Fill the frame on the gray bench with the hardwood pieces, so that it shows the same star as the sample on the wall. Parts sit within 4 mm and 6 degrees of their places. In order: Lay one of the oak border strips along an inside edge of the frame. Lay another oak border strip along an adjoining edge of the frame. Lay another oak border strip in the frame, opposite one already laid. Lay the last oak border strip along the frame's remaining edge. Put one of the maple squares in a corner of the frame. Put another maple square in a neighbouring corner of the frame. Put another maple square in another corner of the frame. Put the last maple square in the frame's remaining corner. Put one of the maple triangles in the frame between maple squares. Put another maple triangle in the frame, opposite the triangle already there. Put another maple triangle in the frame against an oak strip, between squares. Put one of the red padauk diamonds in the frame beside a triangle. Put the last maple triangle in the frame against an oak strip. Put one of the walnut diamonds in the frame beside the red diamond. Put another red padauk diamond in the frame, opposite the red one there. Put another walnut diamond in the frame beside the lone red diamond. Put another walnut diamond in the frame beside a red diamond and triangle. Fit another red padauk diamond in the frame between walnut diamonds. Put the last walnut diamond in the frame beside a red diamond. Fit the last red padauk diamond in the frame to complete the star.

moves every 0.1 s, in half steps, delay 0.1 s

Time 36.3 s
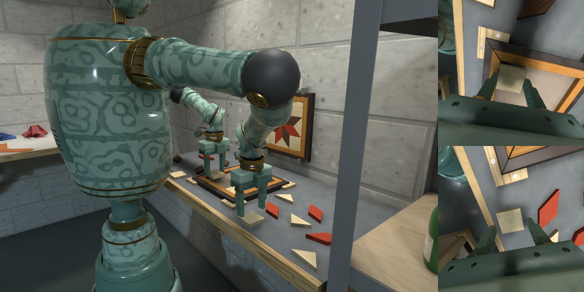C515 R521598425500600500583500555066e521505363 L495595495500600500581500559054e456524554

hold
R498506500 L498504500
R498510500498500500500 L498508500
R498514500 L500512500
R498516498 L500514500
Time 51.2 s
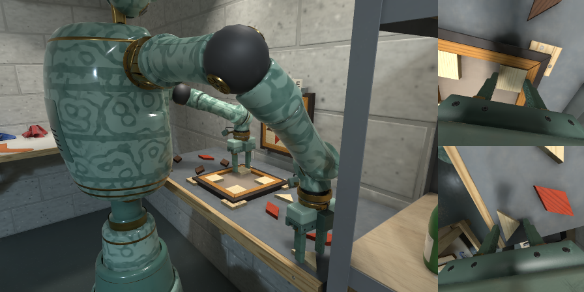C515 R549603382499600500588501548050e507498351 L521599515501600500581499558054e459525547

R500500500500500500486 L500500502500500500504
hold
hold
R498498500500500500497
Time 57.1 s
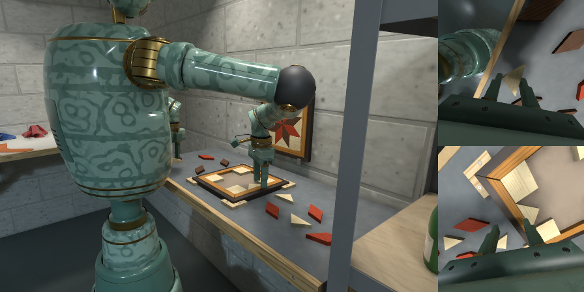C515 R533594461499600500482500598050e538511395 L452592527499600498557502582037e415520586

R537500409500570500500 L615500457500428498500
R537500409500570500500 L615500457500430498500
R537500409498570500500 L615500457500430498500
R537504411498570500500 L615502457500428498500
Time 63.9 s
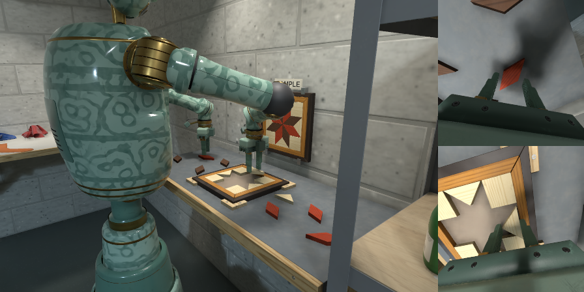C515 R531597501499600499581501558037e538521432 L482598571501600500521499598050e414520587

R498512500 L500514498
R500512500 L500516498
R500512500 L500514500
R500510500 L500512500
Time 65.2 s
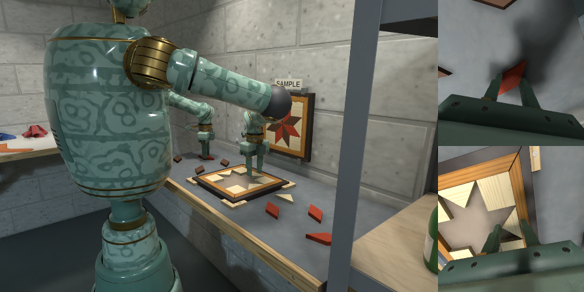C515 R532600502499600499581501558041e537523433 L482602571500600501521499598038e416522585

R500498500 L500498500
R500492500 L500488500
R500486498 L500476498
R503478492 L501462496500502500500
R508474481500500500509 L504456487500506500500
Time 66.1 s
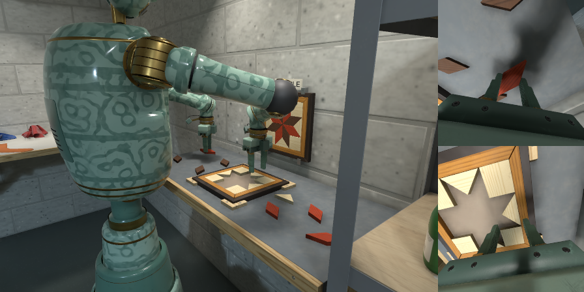C515 R535595496500600500581501559050e539519426 L485593564500600500530499595038e419518586

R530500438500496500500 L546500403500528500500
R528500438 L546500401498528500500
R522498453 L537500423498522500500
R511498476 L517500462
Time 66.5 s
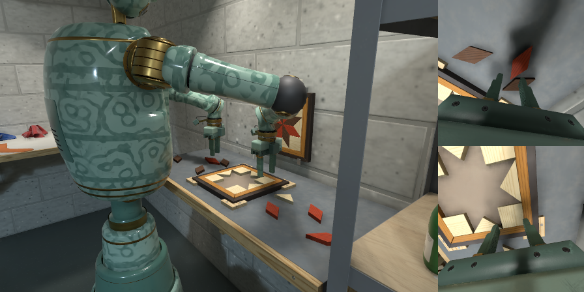C515 R541594483500600500579500561050e540517414 L495592545500600500549500587035e433520578

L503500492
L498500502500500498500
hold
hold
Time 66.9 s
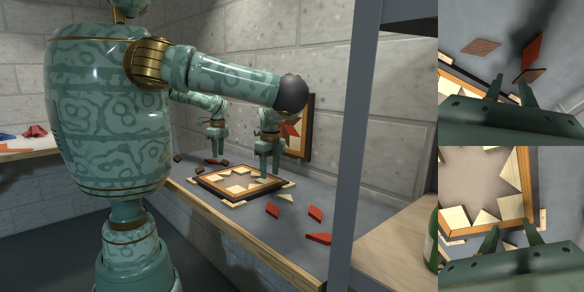C515 R543594480499600500579501561050e540516411 L497592540500600500553500585035e437521576

L497502506500498500515
L492508515500494500500
L485512526500490500500
L482514533500486500500
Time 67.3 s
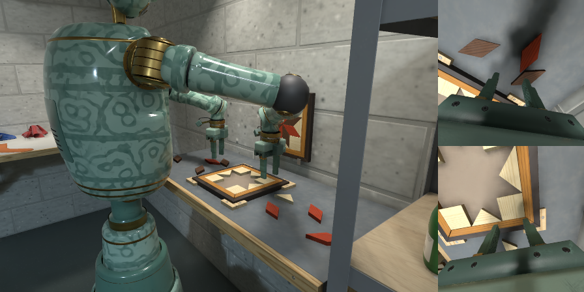C515 R543594480499600500579501561050e540516411 L497593541500600500551500586050e436521576

L482516535500486500500
L482516537500486500500
L482516535500486500500
L482514535500486500500
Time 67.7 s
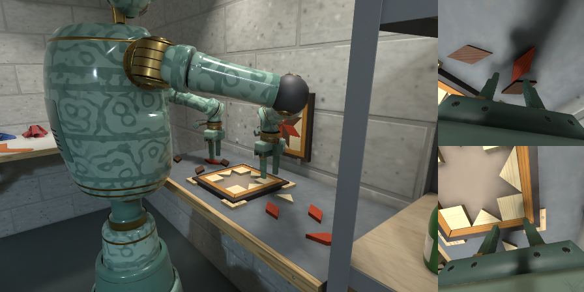C515 R543594480499600500579501561050e540516411 L493596548500600500543500590050e430522579

L485512528500488500500
L488510520500490500500
L493512511
L497516504
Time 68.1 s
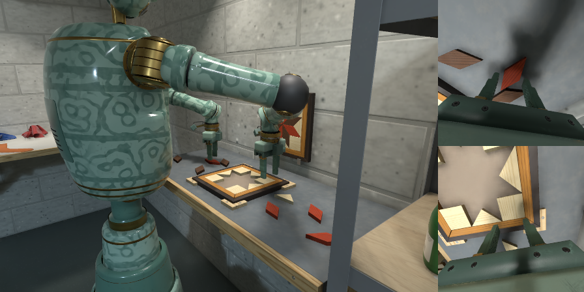C515 R543594480499600500579501561050e540516411 L490599554500600500534500594050e426523581

L500514500
L500510498
L500506498
L500504500
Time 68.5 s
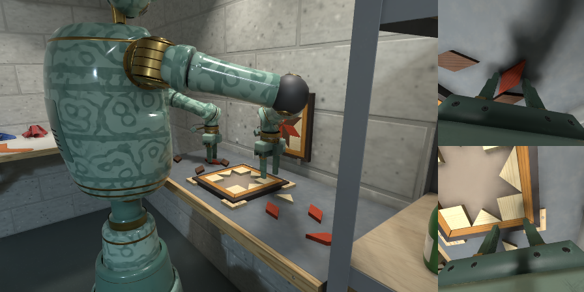C515 R543594480499600500579501561050e540516411 L490602555500600500534500594050e426525580

L500502500
hold
L498500498500500500486
hold
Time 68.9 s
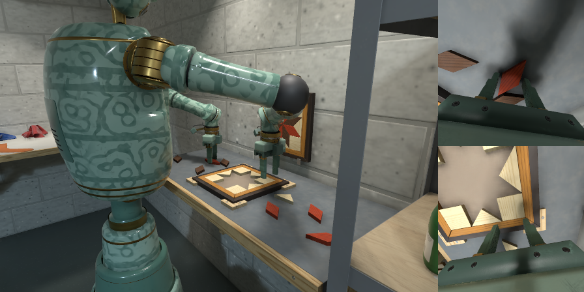C515 R543594480499600500579501561050e540516411 L490603555500600500534500594050e426525580

hold
hold
L500498500
R501500494 L500488500
R504498487 L500476500
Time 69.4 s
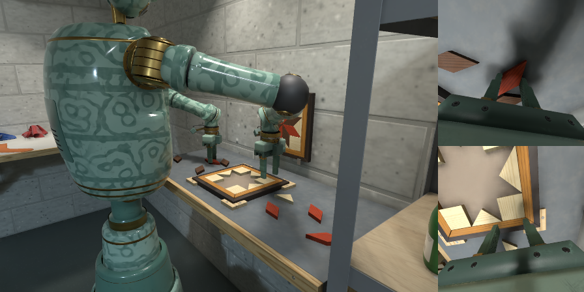C515 R543594480499600500579501561050e540516411 L490603554500600500534500594038e426525580

R513498472500498500500 L501464496502502500500
R519498459500496500500 L505456489500506500500
R524500449500496500500 L514460470500512500500
R527500444 L526468448500520500500
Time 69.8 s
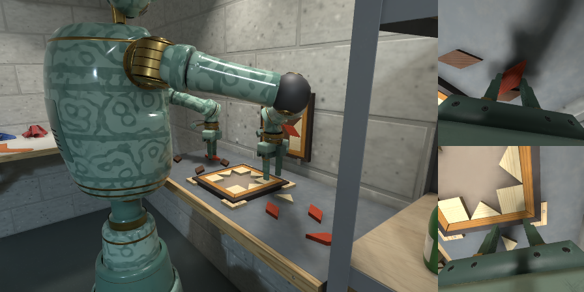C515 R545594475499600500578501562050e540515407 L490596554500600500536500593038e426522581

R529504442500498500500 L533484429500524500500
R527510442500496500500 L540492418500526500500
R522514449500496500500 L541498412500528500500
R519518457 L543498410500528500500
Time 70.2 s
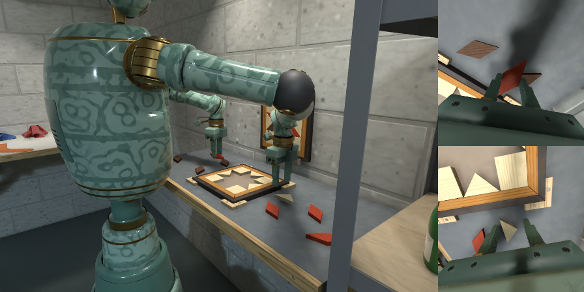C515 R551595463499600500577501564050e539513397 L497592540500600500550500587038e436521576

R513516472498498500500 L541500412500528500500
R506512487 L541500412500528498500
L541502412500526498500
L541504414500526500500
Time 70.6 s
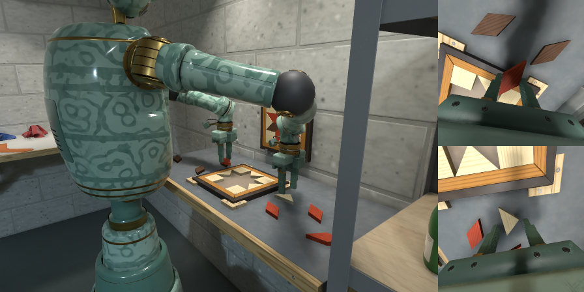C515 R554598457499600499576501565050e537514393 L506592522500600500566500575038e449523564

L537510423500526500500
L530512436500524498500
L519512459500516498500
L510508481500508498500
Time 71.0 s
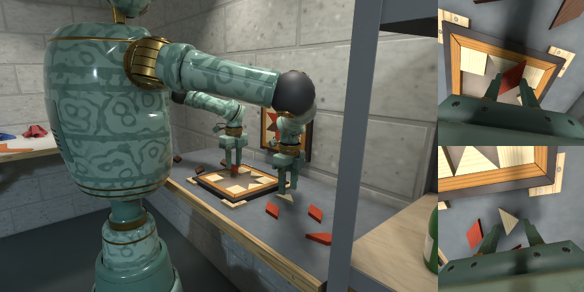C515 R554599457499600499576501565050e537514393 L513594506500600500579500561038e458525550

L501506496
hold
hold
hold
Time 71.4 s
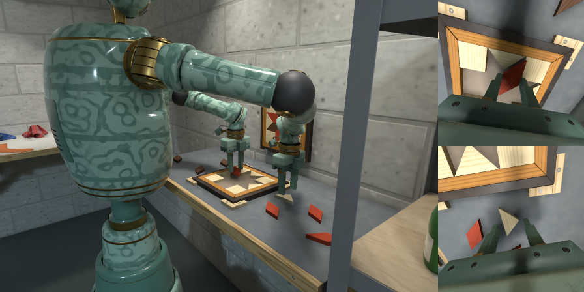C515 R554598457499600499576501565050e537514393 L515596504500600500581500558038e459526547

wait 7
R498504500502500500500 L500502500
R498510500 L500506500
L498508500
R500504500 L498506500
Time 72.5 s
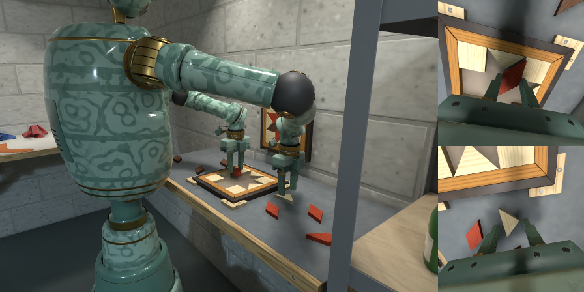C515 R553599457499600500576501565050e537514393 L515596504500600500581500559038e459526547

R500506500 L500506500
R498514500 L500508500
R500514498 L500510500
R500510498 L498508502
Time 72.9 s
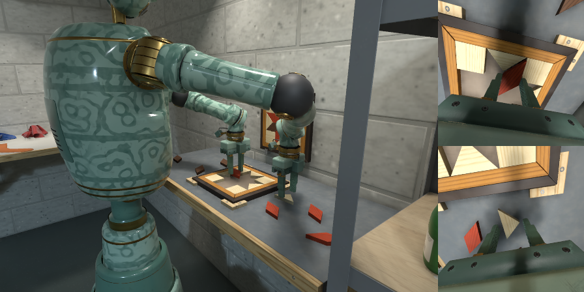C515 R553601457499600500576501565050e537515394 L515598504500600500581500558038e459527547

R498506500 L497506504
R498504500 L497502506
hold
R500500500
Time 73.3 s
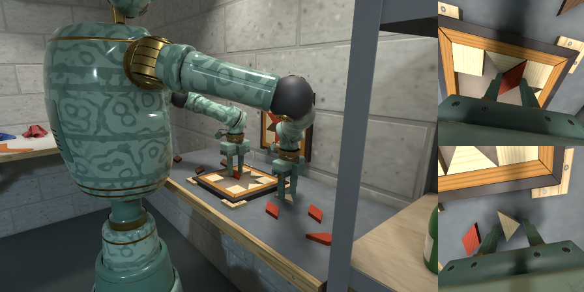C515 R553603457499600500576501565050e537516394 L514599504500600500581500558038e458528547

R500500500500500500485 L498500500500500500504
hold
hold
hold
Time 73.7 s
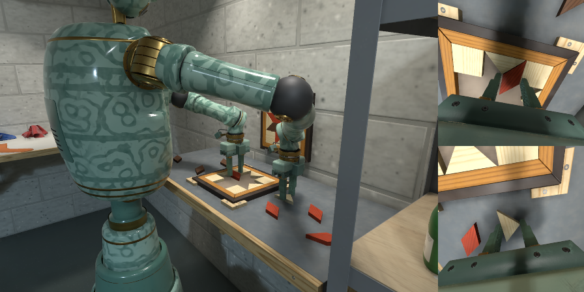C515 R554603457499600500576501565037e537516394 L514600505500600500581500558042e458528547

R498498500 L500498500
R498488500 L500492500
R498476500 L500486502
R496464501 L497478508
R488456504 L495474521500502500508
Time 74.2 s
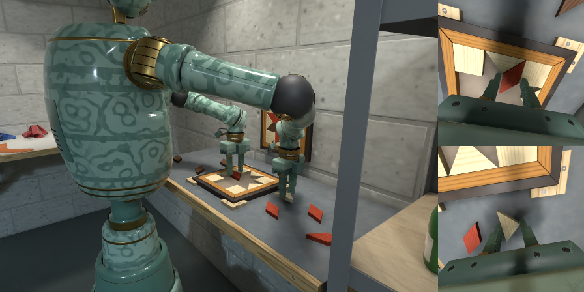C515 R553601457499600500576500565038e537515393 L514598505500600500581500558042e458527548

R468460514500502500500 L491476539500504500500
R446470523500504500500 L485482556
R425482532 L483490569500504500500
R414492537500504500500 L483496573500504500500
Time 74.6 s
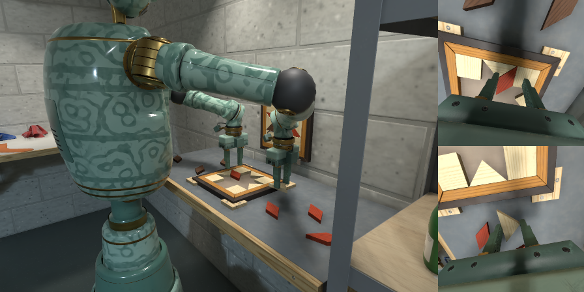C515 R547594460500600500577500564038e538513393 L513594512501600500582500557050e455525554

R408500538498504500500 L485500570500504500500
R410500538498504500500 L485500570500504502500
R410500540500504500500 L483500573500504502500
R410500540 L483500573500504500500
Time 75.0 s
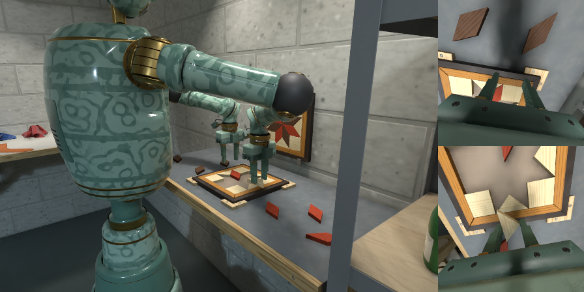C515 R529593467500600499579500562038e539515399 L509593527500600500584500555050e449524564

R408502540500504500500 L483504571500504500500
R410506538500504500500 L483508569500504500500
R422512534500504502500 L486514562500504500500
R435514526 L488516552500504500500
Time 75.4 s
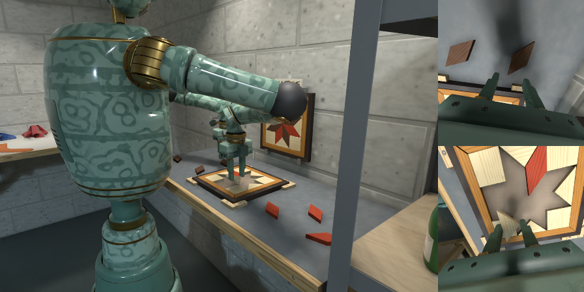C515 R511593476500600499580500560038e539521412 L506594542500600500585500552050e441524571

R458512517500502500500 L492516533
R479508507 L496512515
R494506501 L499506504
hold
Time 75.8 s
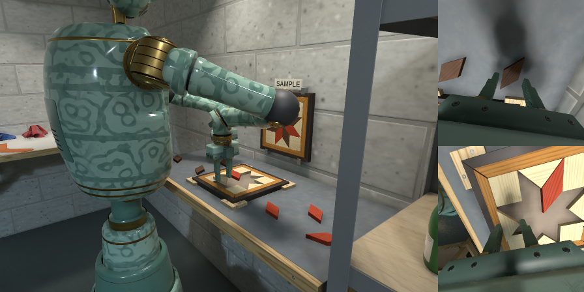C515 R501596480500600499581500558038e538525420 L504597550500600499586500550050e438526573

hold
hold
hold
R500498500
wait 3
R500504500 L500506498
R500508500502500500500 L500510498
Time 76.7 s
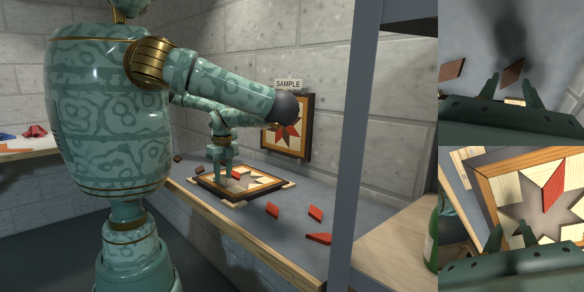C515 R501596480500600499581500558038e538525420 L504598550500600500586500550050e438526573

L500508498
R500504500 L500504500
R500506500 L498508500
R500510498 L498514500
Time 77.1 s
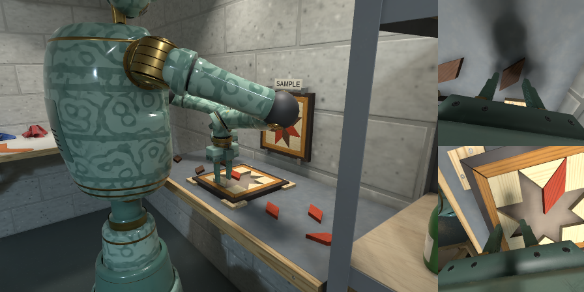C515 R501597480500600500581500558038e537526419 L505599550500600500586500550050e438527572

R498510498 L500514498
R498508498 L500510498
R496506499 L500506498
R496502497 L500504500
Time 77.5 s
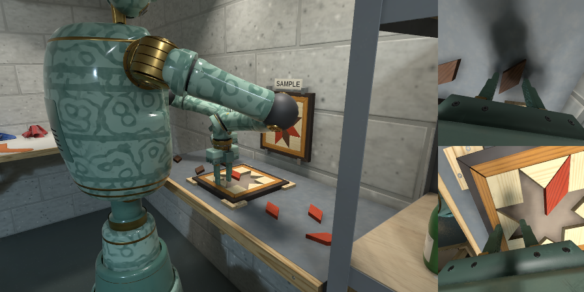C515 R501600480500600500581500558038e537527419 L504602549500600500586500550050e438528571

R496500497 L500502500
hold
hold
R498500498500500502504 L498498500500500500486
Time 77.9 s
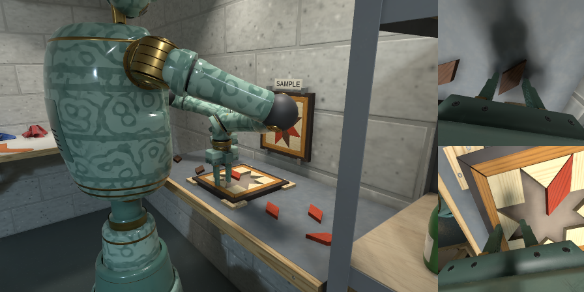C515 R501600479500600500581499558038e537527419 L505603550500600500586500550050e438528571

hold
R500500500500500500500
R500498500
L500498500
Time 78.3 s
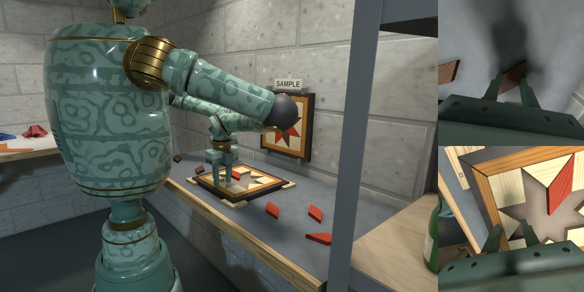C515 R501600479500600500581500558042e537527419 L504603550500600499586500550038e438528571

R500492500 L500488498
R502486498 L500476498
R509478489500502500500 L501464496502502500500
R519476475500502500509 L504456487500508500500
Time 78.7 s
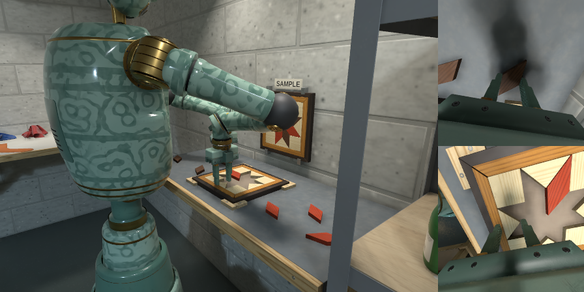C515 R501599479500600500581500558042e537527419 L505600549500600500586500550038e438527572

R539476455500504500500 L514460464500518500500
R554482437500506500500 L525468440500526500500
R565490423498506500500 L532484417500532502500
R570496418498506500500 L538492406500536500500
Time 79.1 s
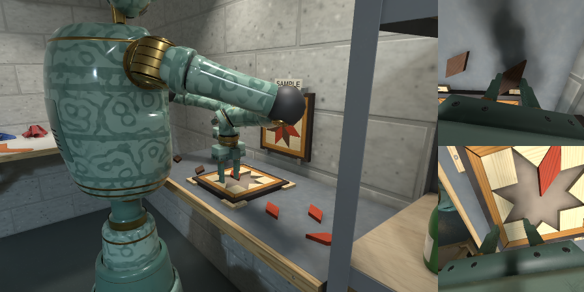C515 R508594471500600500583500556051e538521407 L507593543500600500592500540038e442524570

R572500418 L540498402500538500500
R570500418500504500500 L540500400500538500500
R570504418500506500500 L540502400500536500500
R569508421500506498500 L540506402500536498500
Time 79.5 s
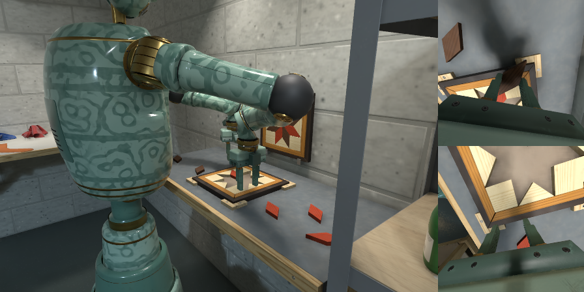C515 R523594454499600500585501553051e535515387 L515592523499600500599501515038e453525557

R562514430500506498500 L535510413500534498500
R551518441498506500500 L527512428500532498500
R531516462 L518512455500522498500
R514510482 L509510479500510498500
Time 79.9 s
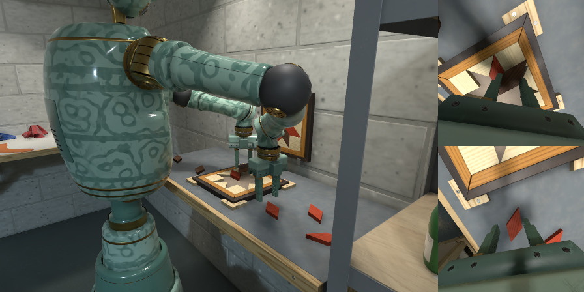C515 R536597439499600500587500549051e529510374 L523594505499600500599501490038e462526541

R503504496
R500502500 L500500498500502500500
hold
hold
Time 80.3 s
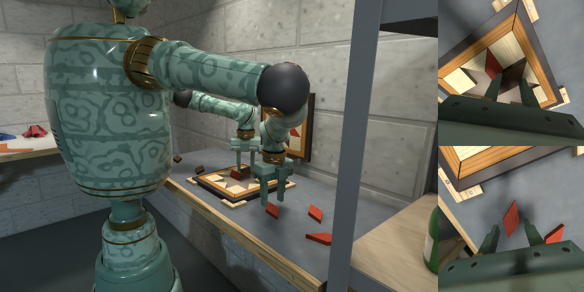C515 R538598437499600499587501549051e528510373 L524595502500600500599500485038e462527537

L498500502
hold
hold
hold
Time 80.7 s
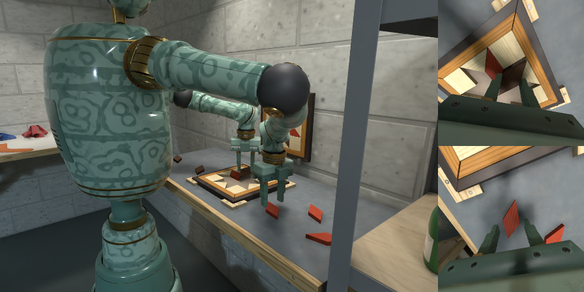C515 R538598437499600499587501549051e528510373 L524596502500600500599500484038e462527537

R500504500 L500504502500498500500
R498508502 L499508504
R498508502 L498508502
R500504500 L498504500
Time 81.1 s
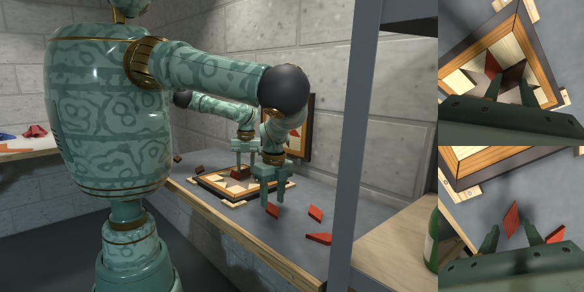C515 R537600437499600499587501549051e529511374 L524597503499600500599501485038e462528537

R500508498 L500506498
R500514500 L500508498
R498514500 L500510500
R498510500 L498510502
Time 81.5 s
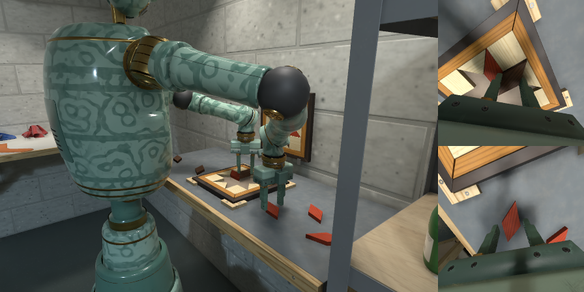C515 R538602437499600499587501549051e529512374 L524598502499600500599501485038e462528536

R498506500 L499506504
R500504500 L501502506500502500500
hold
hold
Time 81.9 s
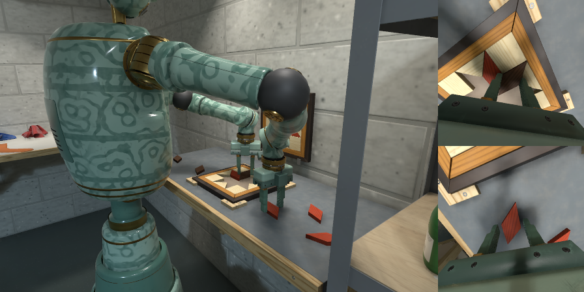C515 R538603437499600499587501549051e529512375 L524600503499600500599501484038e462529536

hold
R498500500500500500486 L500500502500500500504
hold
hold
R500498500500500500497
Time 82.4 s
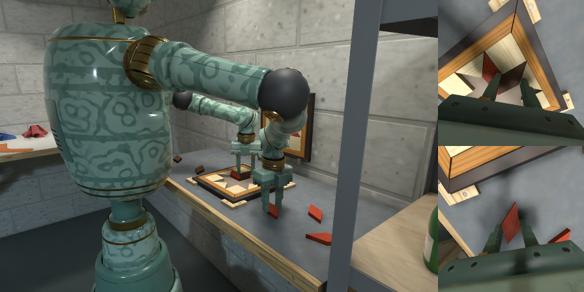C515 R537603437499600499587501549038e529513375 L524600503499600500599501484042e462529536

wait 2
R500494500500500500508 L498496500
R500484500 L498490500
R498470500 L493482505
R497458504 L483476512
